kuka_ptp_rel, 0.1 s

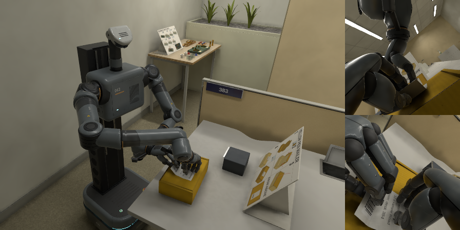R joints 69 50 -65 88 111 -63 -52, 591 -61 89, 0 1 -100, -8 100 1, 14, tips 17 33 121, 25 63 123, 6 65 123, -14 68 121. L joints 40 11 -79 89 -47 -98 95, 533 -82 100, 77 19 -61, -60 -12 -79, 3, tips 17 -36 124, 24 -55 124, 6 -55 125, -13 -52 120. Torso joints 547. Base. Camera 1044 -814 875, -52 70 -49, 78 62 5

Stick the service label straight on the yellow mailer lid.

R: GRIP(22.9)
R: SET_index({index_x 0.0, index_y 1.4, index_z 0.1})
R: SET_middle({middle_x 0.0, middle_y 0.9, middle_z 0.2})
L: GRIP(20.7)
L: SET_thumb({thumb_x 0.1, thumb_y 3.3, thumb_z -0.4})
L: SET_index({index_x 0.1, index_y -1.5, index_z 0.0})
L: SET_middle({middle_x 0.0, middle_y -2.1, middle_z 0.0})
L: SET_ring({ring_x -0.1, ring_y -2.4, ring_z 0.0})
